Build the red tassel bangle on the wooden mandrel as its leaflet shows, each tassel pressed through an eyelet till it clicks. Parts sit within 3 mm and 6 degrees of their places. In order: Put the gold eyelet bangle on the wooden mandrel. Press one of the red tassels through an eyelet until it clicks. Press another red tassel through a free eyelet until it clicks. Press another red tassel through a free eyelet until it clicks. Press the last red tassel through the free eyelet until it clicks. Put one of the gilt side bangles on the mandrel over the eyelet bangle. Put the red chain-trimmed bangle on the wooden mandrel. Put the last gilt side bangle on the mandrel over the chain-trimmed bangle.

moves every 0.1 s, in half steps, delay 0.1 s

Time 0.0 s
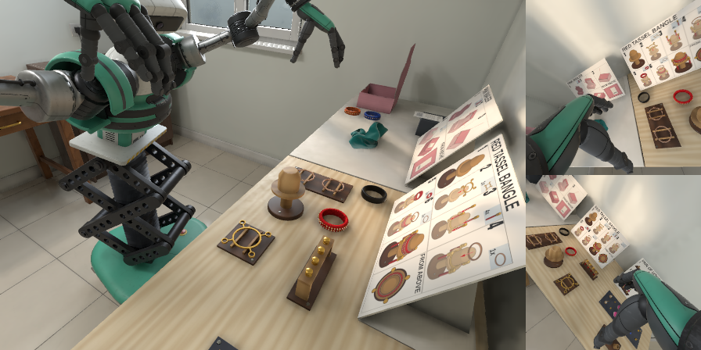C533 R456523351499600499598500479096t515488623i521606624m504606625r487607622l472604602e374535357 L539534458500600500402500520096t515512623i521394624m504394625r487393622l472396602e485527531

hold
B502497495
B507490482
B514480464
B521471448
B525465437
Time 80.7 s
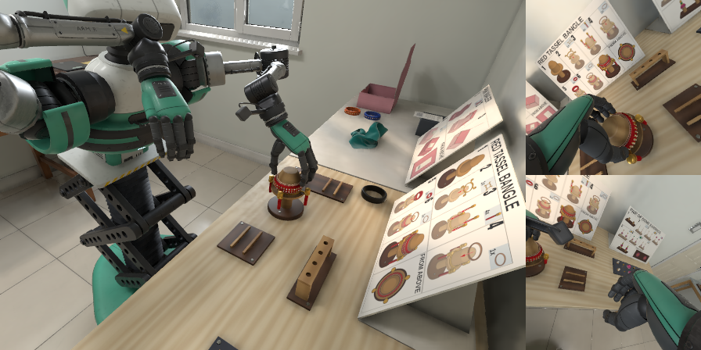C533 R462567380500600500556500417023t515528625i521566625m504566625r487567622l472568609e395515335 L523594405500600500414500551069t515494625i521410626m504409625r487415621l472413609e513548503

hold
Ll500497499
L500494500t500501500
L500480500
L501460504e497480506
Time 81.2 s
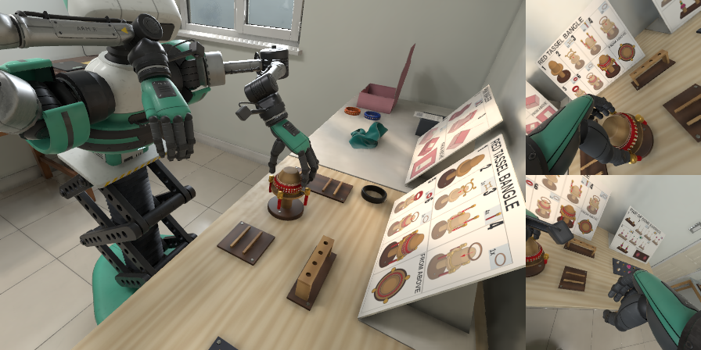C533 R462567380500600500556500417023t515528625i521566625m504566625r487567622l472568609e395515335 L523594405500600500414500551079t515500625i521407626m504406625r487406621l472405607e513548503

L506438520e492470517
L513424541
L522420563
L526434579
L526446576
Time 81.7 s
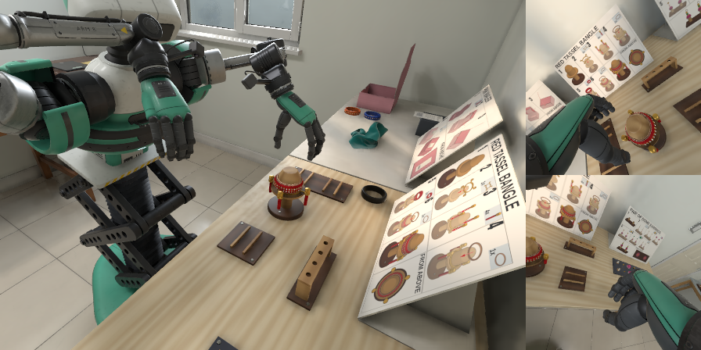C533 R462567380500600500556500417023t515528625i521566625m504566625r487567622l472568609e395515335 L526579412500600499414500551079t515500625i521406626m504406625r487406621l472405607e510543510

L520460562
L513472544503500500500
L509482528
L504492513
hold
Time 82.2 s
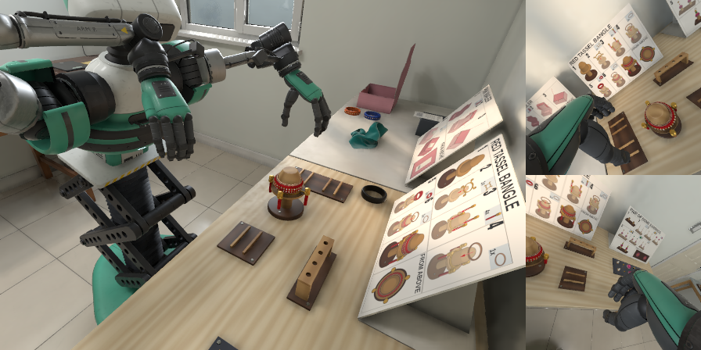C533 R462567380500600500556500417023t515528625i521566625m504566625r487567622l472568609e395515334 L530569427500600500414500551079t515500625i521406626m504406625r487406621l472405607e506543522

hold
hold
hold
hold
hold
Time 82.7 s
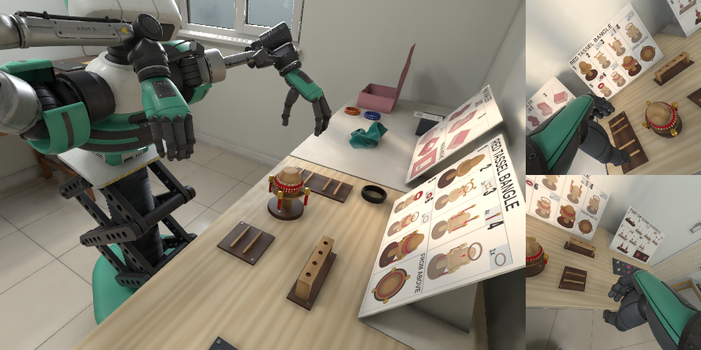C533 R462567380500600500556500417023t515528625i521566625m504566625r487567622l472568609e395515335 L530569427500600500414500551079t515500625i521406626m504406625r487406621l472405607e506543522

hold
hold
hold
hold
hold
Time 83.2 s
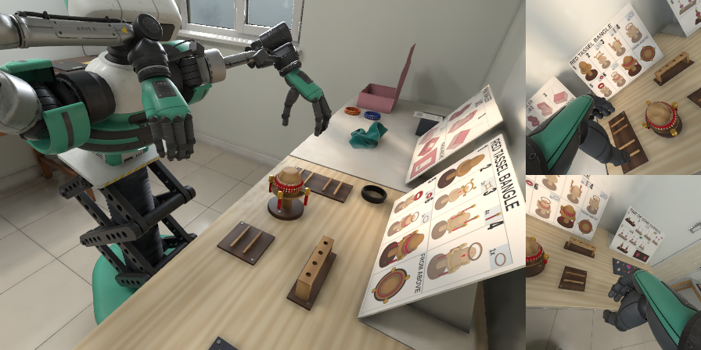C533 R462567380500600500556500417023t515528625i521566625m504566625r487567622l472568609e395515335 L530569427500600500414500551079t515500625i521406626m504406625r487406621l472405607e506543522

done
